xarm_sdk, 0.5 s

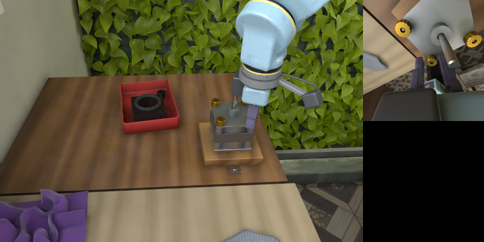R 458 -217 105, 0 0 -100, -40 -92 0, 26. Camera 618 214 463, -5 -77 -63, -100 6 1
arm.set_servo_cartesian([457.6, -217.1, 105.1, -179.8, 0.2, -23.5])
arm.set_gripper_position(302)

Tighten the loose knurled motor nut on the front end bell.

arm.set_servo_cartesian([443.6, -219.9, 105.2, -180.0, -0.2, 43.8])
